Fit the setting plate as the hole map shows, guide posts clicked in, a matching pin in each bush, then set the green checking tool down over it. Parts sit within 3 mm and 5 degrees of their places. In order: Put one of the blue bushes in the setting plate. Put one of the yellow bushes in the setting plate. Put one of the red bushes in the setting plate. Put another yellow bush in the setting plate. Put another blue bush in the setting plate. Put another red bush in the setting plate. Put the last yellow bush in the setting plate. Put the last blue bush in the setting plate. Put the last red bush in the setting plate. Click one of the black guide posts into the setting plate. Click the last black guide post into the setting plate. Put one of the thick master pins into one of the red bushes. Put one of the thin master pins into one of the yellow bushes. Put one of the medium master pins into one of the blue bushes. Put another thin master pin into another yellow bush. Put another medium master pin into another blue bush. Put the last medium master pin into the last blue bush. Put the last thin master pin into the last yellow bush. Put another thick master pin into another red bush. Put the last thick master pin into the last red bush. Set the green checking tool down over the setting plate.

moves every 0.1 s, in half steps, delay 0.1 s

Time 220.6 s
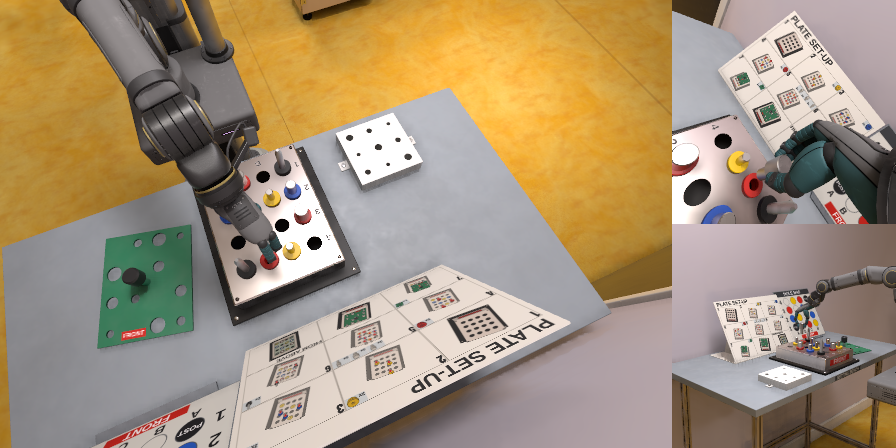C569 R469629293500600500558500419019t513523604i517555605m503556605e407567376

R495518496
hold
hold
hold
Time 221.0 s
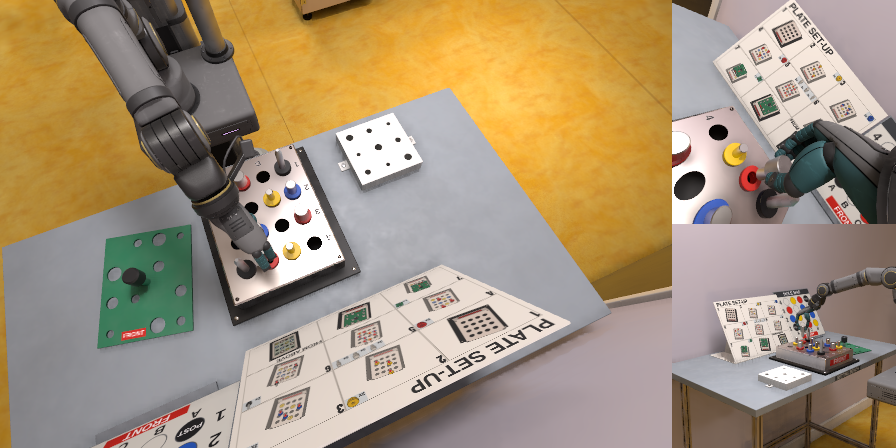C569 R467633292500600500557500418019t513523604i517554605m504556605e407568375

hold
hold
R498498499
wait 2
R498512499
R500522500
R500530500
R501526498
